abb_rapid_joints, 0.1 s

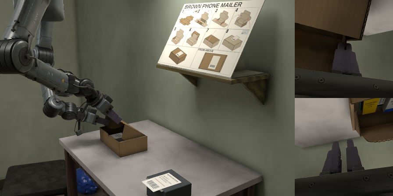R joints -28 40 -46 116 30 -31 21, 276 -173 201, 66 17 -73, -24 97 0, 16. L joints -13 -3 -65 51 75 -3 44, 264 80 101, 87 25 -43, -31 95 -7, 2. Torso joints 739. Base. Camera 66 -1388 616, 26 93 -25, 96 -27 0
T_ROB_R: MoveAbsJ [-28.2,40.1,-45.6,115.8,29.8,-31.4,20.5], vmax, fine, tool0;
T_ROB_R: g_MoveTo 15.5;
T_ROB_L: MoveAbsJ [-13.4,-2.6,-64.5,51.2,74.7,-3.0,43.8], vmax, fine, tool0;
T_ROB_L: g_MoveTo 1.5;
Set_torso [738.7];
Set_base [0.0,0.0,0.0];

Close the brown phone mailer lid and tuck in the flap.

T_ROB_R: MoveAbsJ [-25.9,37.6,-45.9,123.3,28.7,-51.3,16.1], vmax, fine, tool0;
T_ROB_R: g_MoveTo 50.5;
T_ROB_L: MoveAbsJ [-13.4,-2.7,-64.5,50.8,75.1,-2.5,44.1], vmax, fine, tool0;
T_ROB_L: g_MoveTo 0.0;
